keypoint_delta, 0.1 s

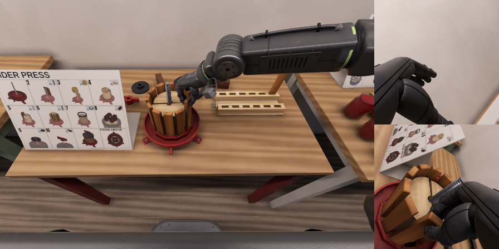R 3 378 360, 0 100 0, -87 0 49, 8, tips 13 28 104, 20 48 106, 6 48 105, -9 35 47, -18 35 43. L -404 165 325, 27 79 56, -34 62 -71, 81, tips 13 10 103, 18 -89 104, 3 -90 105, -11 -90 102, -24 -88 86. Base. Head 0 54. Camera 584, 0 81 58, 100 0 0

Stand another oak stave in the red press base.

R498503502493499506507499499t501512496i499494498m499495497r500500500l501500500 L500500500 B500500500
